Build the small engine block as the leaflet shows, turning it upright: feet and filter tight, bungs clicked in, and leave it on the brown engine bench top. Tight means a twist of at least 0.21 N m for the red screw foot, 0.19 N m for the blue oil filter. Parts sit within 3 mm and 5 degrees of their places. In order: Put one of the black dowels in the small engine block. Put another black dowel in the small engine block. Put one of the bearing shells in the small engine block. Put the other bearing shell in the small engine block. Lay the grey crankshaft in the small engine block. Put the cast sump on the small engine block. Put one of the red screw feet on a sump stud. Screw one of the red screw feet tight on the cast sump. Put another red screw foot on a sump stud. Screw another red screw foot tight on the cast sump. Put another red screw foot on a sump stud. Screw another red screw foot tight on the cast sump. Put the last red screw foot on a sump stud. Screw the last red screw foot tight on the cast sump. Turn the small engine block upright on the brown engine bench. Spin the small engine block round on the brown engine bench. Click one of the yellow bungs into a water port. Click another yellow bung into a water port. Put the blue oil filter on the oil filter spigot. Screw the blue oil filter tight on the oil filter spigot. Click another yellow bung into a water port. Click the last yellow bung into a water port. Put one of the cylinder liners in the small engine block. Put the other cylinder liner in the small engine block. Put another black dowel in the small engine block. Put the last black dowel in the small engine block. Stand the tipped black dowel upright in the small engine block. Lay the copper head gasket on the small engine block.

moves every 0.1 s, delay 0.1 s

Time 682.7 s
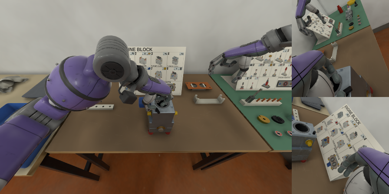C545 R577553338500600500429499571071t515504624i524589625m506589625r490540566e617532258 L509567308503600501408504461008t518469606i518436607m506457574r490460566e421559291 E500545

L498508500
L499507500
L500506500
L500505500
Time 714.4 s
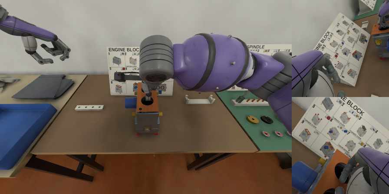C545 R500568325502600499499501600003t518533607i519559608m506543568r490541561e575529297 L417538338500600500429500429010t518471606i518435608m507456574r490460566e383532265 E500545

R500503500
R500503500
R500503500
hold
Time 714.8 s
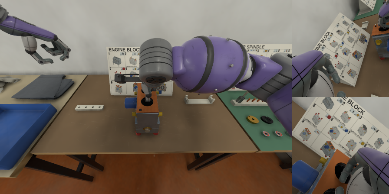C545 R500570325502600499499501600003t518533607i519559608m506543568r490541561e575530297 L417538338500600500429500429010t518471606i518435608m507456574r490460566e383532265 E500545

hold
hold
hold
R500502500
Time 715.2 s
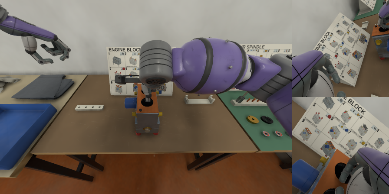C545 R500570325502600499499501600003t518533607i519559608m506543568r490541561e575530297 L417538338500600500429500429010t518471606i518435608m507456574r490460566e383532266 E500545

R500504500
hold
hold
R500501500t500502499i500497498r500500499
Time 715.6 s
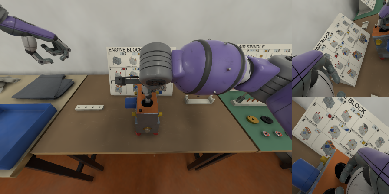C545 R500571325502600500499500600003t518533607i519559608m506543568r490541561e575530297 L417538338500600500429500429010t518471606i518435608m507456574r490460566e383533266 E500545

Rt500501500i500499500
Rt500499500i500501500r500500501
Rt500498500r500500501
Rt500497501i500503500
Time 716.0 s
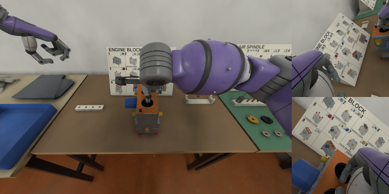C545 R500571325502600500499500600004t518532607i519559608m506543568r490541560e575530297 L417538338500600500429500429010t518471606i518435608m507456574r490460566e383533266 E500545

Rt500497501i500504500
Rt500494501i499509500m500500501
Rt500491501i499509500m500500504r500499503
Rt499492501i498506500m500500505r500499504
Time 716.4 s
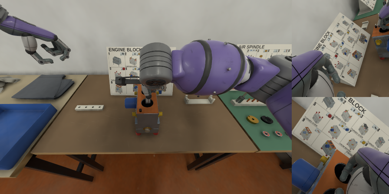C545 R500571325502600499499501600009t518529607i519563608m506543568r490541561e575530297 L417538338500600500429500429010t518471606i518435608m507456574r490460566e383532266 E500545

Rt499499499i499502500r500499504
Rm500500503
hold
Rr500500501
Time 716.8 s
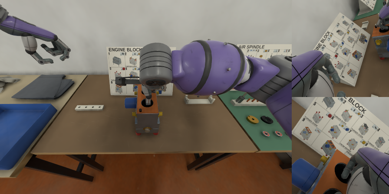C545 R500571325502600499499501600017t517525607i517569608m506543574r490540565e575530297 L417538338500600500429500429010t518471606i518435608m507456574r490460566e383532266 E500545

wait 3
R500499500
R500496500
R500492500
R500486500
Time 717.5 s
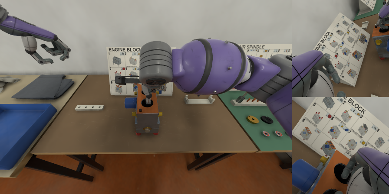C545 R500570325502600499499501600016t517525607i517569608m506543574r490540566e575530297 L417538338500600500429500429010t518471606i518435608m507456574r490460566e383532266 E500545

R502480500
R515478503
R531482506e528489487
R543488508e539492480
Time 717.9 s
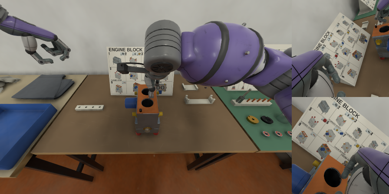C545 R504562325502600500499500600016t517525607i517569608m506543574r490540566e577527297 L417538338500600500429500429010t518471606i518435608m507456574r490460566e383532266 E500545

R551491509
R552494509
R554495509500500501500
R554495509
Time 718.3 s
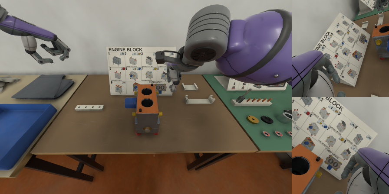C545 R525558329502600500499500600016t517525607i517569608m506543574r490540566e594525286 L417538338500600500429500429010t518471606i518435608m507456574r490460566e383532266 E500545

R554495510
R553495510e529499465
R552494510e525497466
R553494510
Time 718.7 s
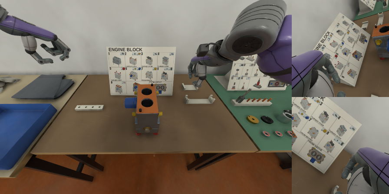C545 R548556333501600500499500600016t517525607i517569608m506543574r490540566e609526271 L417538338500600500429500429010t518471606i518435608m507456574r490460566e383532266 E500545

R554494510
R551495509500500501500
R547495508
R536496506
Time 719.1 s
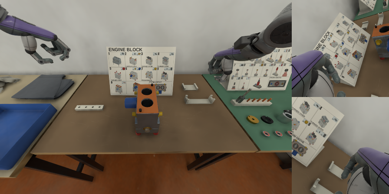C545 R570554337500600500498500600016t517525607i517569608m506543574r490540566e617526258 L417538338500600500429500429010t518471606i518435608m507456574r490460566e383532266 E500545

R523498504
R510499502
hold
hold
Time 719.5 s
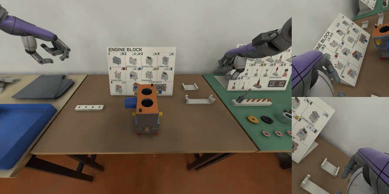C545 R579553339500600500498500600016t517525607i517569608m506543574r490540566e619526254 L417538338500600500429500429010t518471606i518435608m507456574r490460566e383532266 E500545

hold
hold
hold
hold
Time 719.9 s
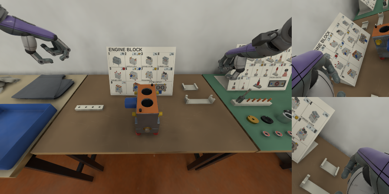C545 R578553339500600500499500600016t517525607i517569608m506543574r490540566e619526254 L417538338500600500429500429010t518471606i518435608m507456574r490460566e383532266 E500545

hold
hold
hold
hold
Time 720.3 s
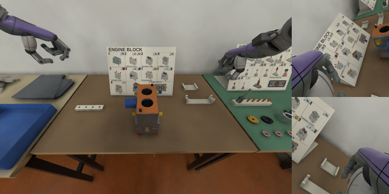C545 R578553339500600500499500600016t517525607i517569608m506543574r490540566e619526254 L417538338500600500429500429010t518471606i518435608m507456574r490460566e383532266 E500545

done
